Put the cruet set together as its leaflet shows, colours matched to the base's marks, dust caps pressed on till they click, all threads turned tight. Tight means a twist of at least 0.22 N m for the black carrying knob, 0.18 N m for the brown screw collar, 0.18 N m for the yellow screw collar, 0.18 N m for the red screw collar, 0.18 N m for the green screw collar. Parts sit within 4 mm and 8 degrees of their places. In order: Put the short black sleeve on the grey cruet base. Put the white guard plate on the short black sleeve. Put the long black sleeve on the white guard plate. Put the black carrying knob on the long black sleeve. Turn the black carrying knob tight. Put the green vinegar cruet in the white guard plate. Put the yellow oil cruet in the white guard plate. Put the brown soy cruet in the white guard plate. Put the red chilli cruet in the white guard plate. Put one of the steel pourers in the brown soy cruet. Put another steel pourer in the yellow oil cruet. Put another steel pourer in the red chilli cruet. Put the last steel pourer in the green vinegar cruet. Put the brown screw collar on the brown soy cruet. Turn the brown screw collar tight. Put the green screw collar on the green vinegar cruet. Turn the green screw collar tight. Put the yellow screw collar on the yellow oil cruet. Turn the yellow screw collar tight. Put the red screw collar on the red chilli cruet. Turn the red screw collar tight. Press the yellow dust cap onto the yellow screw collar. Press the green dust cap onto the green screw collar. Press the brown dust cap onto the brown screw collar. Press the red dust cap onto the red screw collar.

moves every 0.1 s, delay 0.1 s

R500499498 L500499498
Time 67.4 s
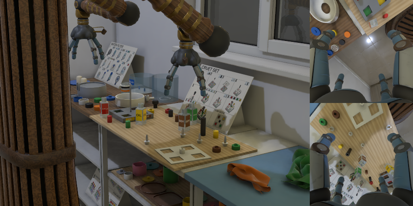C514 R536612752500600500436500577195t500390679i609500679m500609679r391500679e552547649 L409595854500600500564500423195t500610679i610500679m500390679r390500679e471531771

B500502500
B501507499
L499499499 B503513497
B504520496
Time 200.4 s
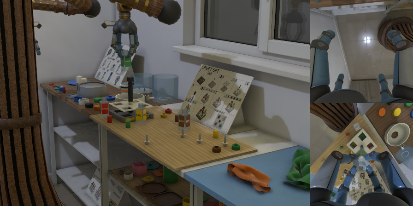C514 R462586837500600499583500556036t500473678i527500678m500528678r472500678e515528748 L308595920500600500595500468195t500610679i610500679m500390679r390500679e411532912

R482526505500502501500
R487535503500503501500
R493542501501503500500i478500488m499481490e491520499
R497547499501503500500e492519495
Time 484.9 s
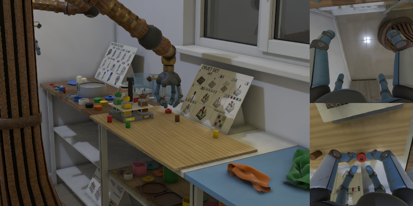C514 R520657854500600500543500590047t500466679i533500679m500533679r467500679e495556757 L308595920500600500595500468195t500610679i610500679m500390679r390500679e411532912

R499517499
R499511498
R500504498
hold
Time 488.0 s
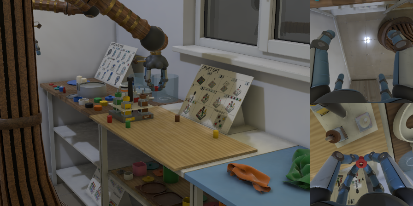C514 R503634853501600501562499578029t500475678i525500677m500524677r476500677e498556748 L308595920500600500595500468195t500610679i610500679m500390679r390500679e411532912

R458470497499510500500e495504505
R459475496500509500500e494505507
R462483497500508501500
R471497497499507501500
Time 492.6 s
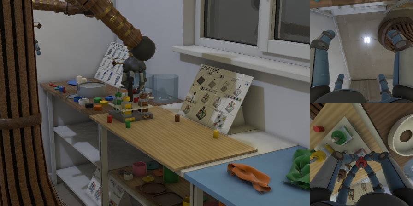C514 R474637852500600500579500561032t500474678i526500678m500526678r474501678e488567749 L308595920500600500595500468195t500610679i610500679m500390679r390500679e411532912

Rm500503500r497500500
hold
Rt500499500i502500500r498500500
Rt500498500m500502500r498499500
R500498498t500498501i502500501m500502501r498499501
R500494498500496500500t500498501i502500501m500502501r498499501
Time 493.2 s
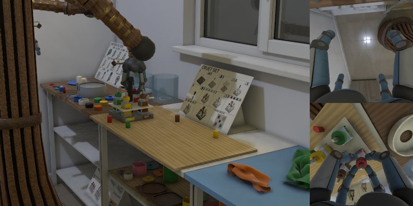C514 R474637852500600500579500561039t500471678i529500678m500529678r471501678e488567749 L308595920500600500595500468195t500610679i610500679m500390679r390500679e411532912

R500490499500491500500i502500501m500502501r498500501
R499488499500489500500e510489504
R499488499500490500500
R500492499500494500500
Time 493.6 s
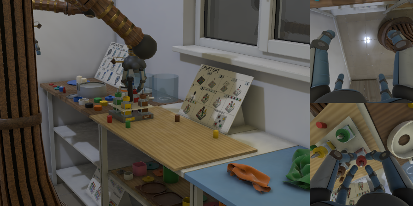C514 R474634852500600500572500569043t500469679i531500679m500531679r469500679e491564749 L308595920500600500595500468195t500610679i610500679m500390679r390500679e411532912

hold
hold
hold
Rt500505500i495500500m500495500r505500500
hold
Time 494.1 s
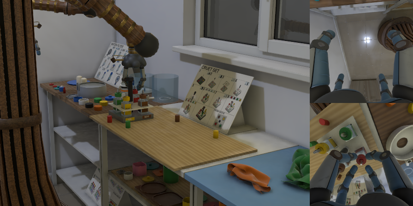C514 R474632852500600500568500573043t500469679i531500679m500531679r469500679e492563749 L308595920500600500595500468195t500610679i610500679m500390679r390500679e411532912

Rt500505500i495500500m500495500r505500500
Rt500505500i495500500m500495500r505500500
Rt500505500i495500500m500495500r505500500
Rt500502499i497500498m500496498r504500498
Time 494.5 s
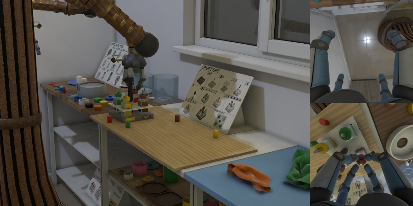C514 R474632852500600500568500573030t500476679i525500679m500525679r475500679e492563749 L308595920500600500595500468195t500610679i610500679m500390679r390500679e411532912

Rt500505497i492500496m500492496r508500496
Rt500501499i498500499m500498499r502500499
Rt500504499i495500499m500495499r505500499
Rt500505498i492500497m500492497r508500497
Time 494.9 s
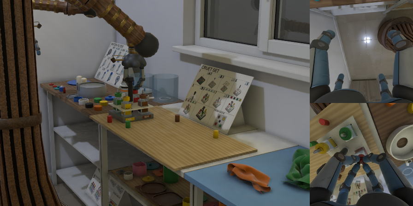C514 R474632852500600500568500573020t500480677i520500677m500519677r480500677e492563749 L308595920500600500595500468195t500610679i610500679m500390679r390500679e411532912

Rt500507497i490500495m500490495r510500495
Rt500496502i505500502m500505502r495500502
R500501498i508500505m500509505r491500505
R500505498i510500505m500510505r490500505
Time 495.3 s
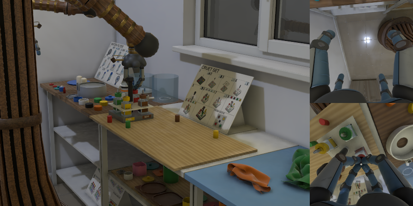C514 R474632852500600500568500573014t500482677i516500675m500516676r484500676e492563749 L308595920500600500595500468195t500610679i610500679m500390679r390500679e411532912

R500506499500511500500t500498501i504500502m500504502r496500502
R500506499500530500500
R499505498500540500500i499500500m499505503e482518499
R499505498500538500500m498505503r496500503e484515499
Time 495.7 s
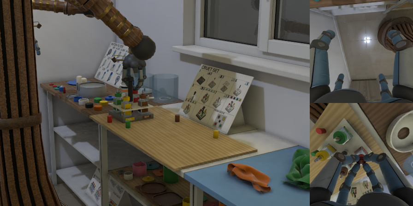C514 R474633852500600500586500550021t500478679i522500679m502518677r481500677e489566749 L308595920500600500595500468195t500610679i610500679m500390679r390500679e411532912

R499503498500526500500m498506503r495500503
R499499498500512500500m497507503
R499498498501493500500m497507503r494500503
R499498498501470501500m499502501r495499503
